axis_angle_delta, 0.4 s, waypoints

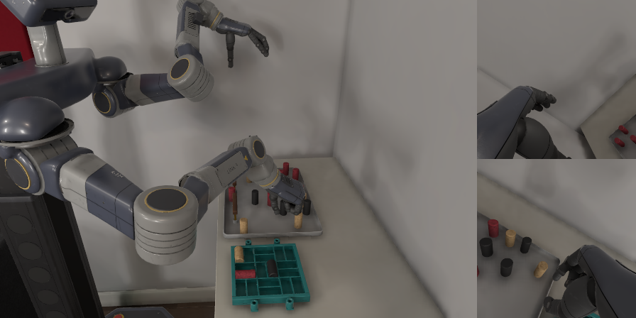R 572 -40 947, -4 21 -98, 100 4 -3, 15, tips 14 26 125, 15 69 126, 6 43 74, -10 40 66, -21 39 59. L 489 303 1287, 31 8 -95, -95 12 -30, 96, tips 15 12 123, 21 -106 124, 4 -106 125, -13 -107 122, -28 -104 102. Base. Camera 441 -769 1471, 1 89 -45, 100 -2 -2

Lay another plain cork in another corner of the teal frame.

right position: 4.4 2.9 -1.7; rotation: 1.00 -0.06 -0.05 19.9; gripper: 1.5; thumb: 0.0 0.0 0.0; index: 0.0 -0.1 0.0; middle: 0.0 0.0 0.0; ring: 0.0 0.0 0.0; little: 0.0 0.0 0.0
left position: 0.0 0.0 0.0
base: 0.0 0.0 0.0
